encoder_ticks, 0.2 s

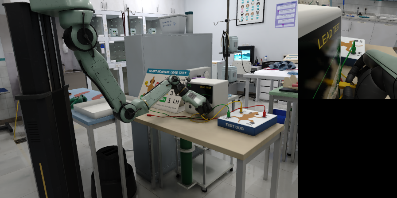R joints -40 20 95 -39 -86 95, 646 304 44, 41 30 -86, 61 -79 2, 0, tips 21 42 128, 25 68 131, 8 54 75, -13 52 68. Torso joints 634. Base. Camera 448 -919 436, -10 97 -24, 99 9 -6
1592,2278,3124,1603,1064,3129,0,21,42,128,25,68,131,8,54,75,-13,52,68,634,0,0,2048

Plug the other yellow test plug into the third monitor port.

1591,2289,3105,1603,1071,3134,0,25,62,117,29,48,119,8,53,76,-13,52,68,634,0,0,2048
